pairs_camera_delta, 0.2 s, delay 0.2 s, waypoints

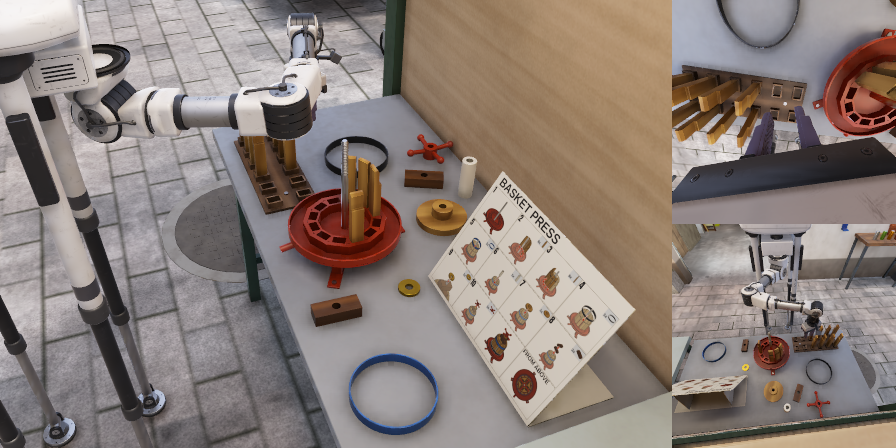R -74 -277 1621, 1 77 64, 66 47 -58, 30. Base. Camera 1798, -1 -77 -64

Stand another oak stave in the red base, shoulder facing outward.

position x=-46 y=-28 z=+52 rotation rx=+0.4 ry=+15.4 rz=+12.8 | base forward=+0 left=+0 turn_left=+0.0
